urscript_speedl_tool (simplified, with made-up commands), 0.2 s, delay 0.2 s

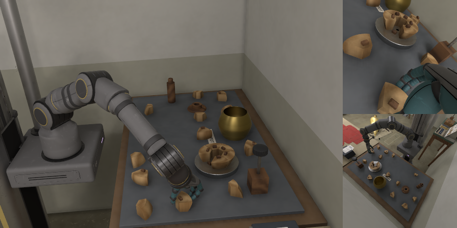R -2 645 723, -27 96 12, 83 17 53, 51, tips 13 8 104, 18 71 105, 3 71 105. Base. Camera 694, -2 46 89, 100 5 0

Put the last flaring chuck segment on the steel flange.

speedl(in_tool([-0.002, 0.004, 0.008, 0.00, 0.00, 0.00]), a=5)
rq_move(135)
set_thumb([0.000, 0.006, 0.000])
set_index([0.000, -0.009, 0.000])
set_middle([0.000, -0.011, 0.000])
set_base([0.000, 0.000, 0.00])
